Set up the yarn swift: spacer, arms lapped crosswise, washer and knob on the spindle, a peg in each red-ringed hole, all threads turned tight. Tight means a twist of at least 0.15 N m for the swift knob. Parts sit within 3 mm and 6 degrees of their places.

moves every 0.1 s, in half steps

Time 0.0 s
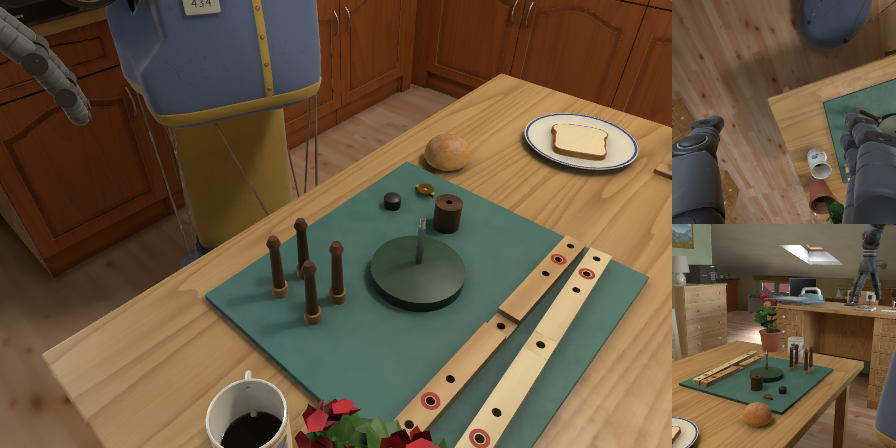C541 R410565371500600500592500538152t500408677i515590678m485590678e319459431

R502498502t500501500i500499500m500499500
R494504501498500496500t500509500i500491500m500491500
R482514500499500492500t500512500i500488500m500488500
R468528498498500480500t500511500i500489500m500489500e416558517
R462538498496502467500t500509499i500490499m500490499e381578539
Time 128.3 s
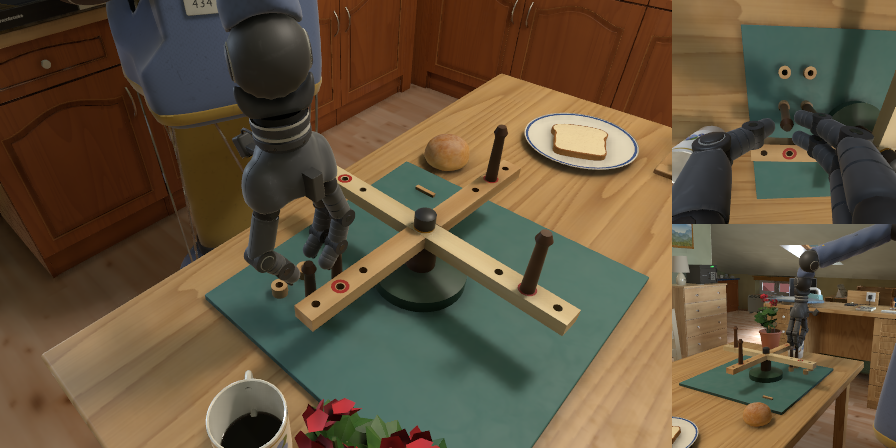C541 R489615367506600501573495568024t500477676i515522678m485522678e383487381

R500540502
R500532504
R502518502e503510494
R502506502
hold
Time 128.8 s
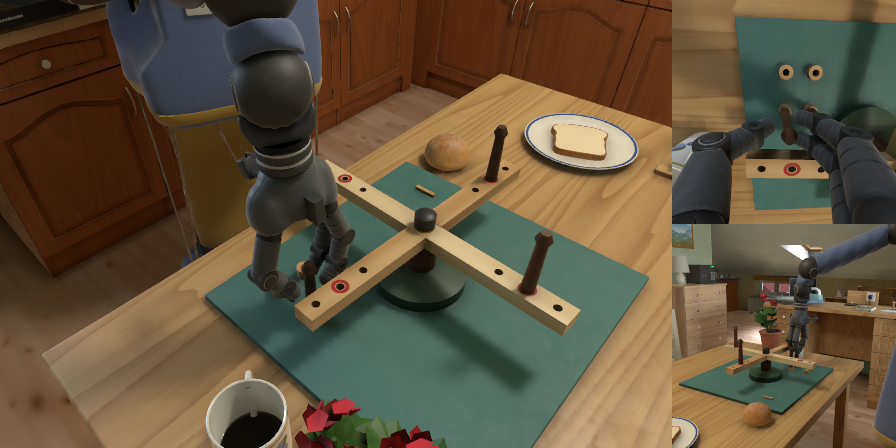C541 R489621367505600501573495568024t500477676i515522678m485522678e385491379

hold
Rt500504500i500496500m500496500
Ri500495500m500495500
Rt500504500m500495500
Rt500504500i500495500m500495500
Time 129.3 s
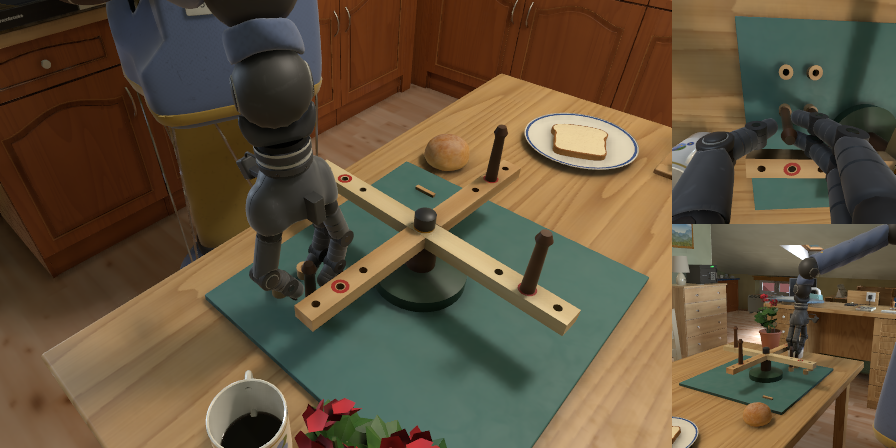C541 R489621367506600501573495568015t500481676i515518678m485518678e385491379

Rt500504500i500495500m500495500
Rt500504500i500495500m500495500
Rt500504500i500495500m500495500
Rt500504500i500495500m500495500
Rt500504500i500495500m500495500
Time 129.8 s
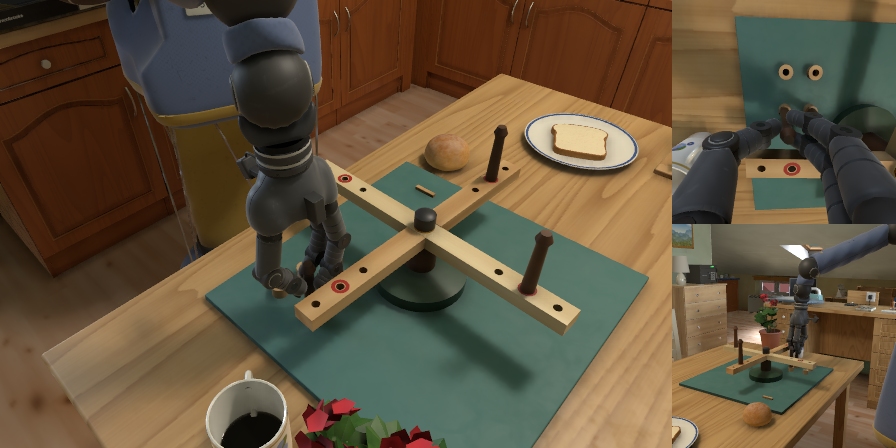C541 R489621367506600501573495568003t500486677i515512678m485511679e385491379

Rt500501500i500499500m500499500
Rt500502499i500498499m500498499
Rt500503498m500498498
Rt500504498i500496498m500496498
R500486502
R500472502i500497499
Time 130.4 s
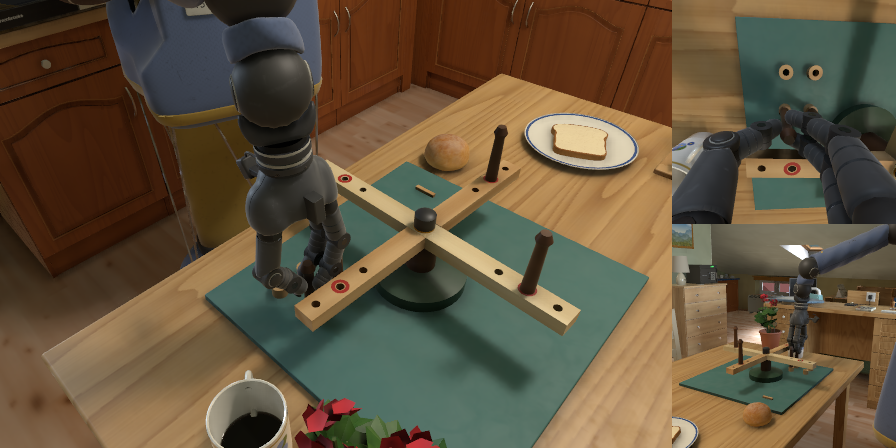C541 R489620367506600501573495568001t500487676i515510678m485510678e384490379

R502458504
R503448508
R506434519e494468519
R510424535e495460524
R516422554e499458526
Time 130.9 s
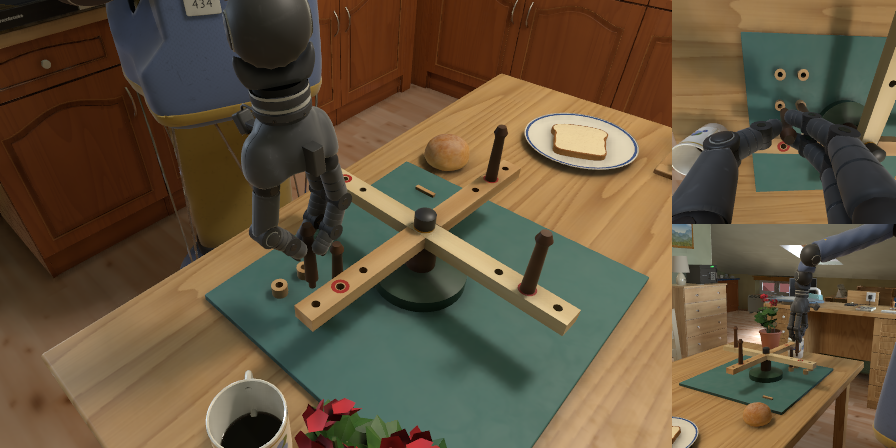C541 R490605371506600501573495568001t500487676i515510678m485510678e382482384

R518430568502500500500e503462525
R521442579
R523452585
R526464589
R528472592e525480513
